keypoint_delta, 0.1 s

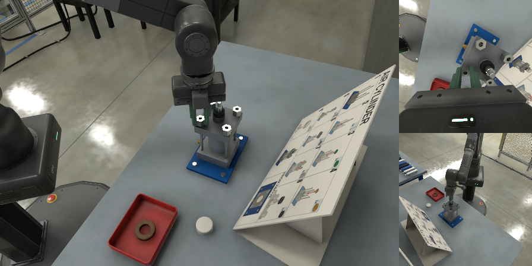R -19 500 476, 0 100 0, 100 0 9, 18. Base. Camera 660, -3 76 65, 100 4 0

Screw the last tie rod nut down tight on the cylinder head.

R500500501520499511481499488 B500500500
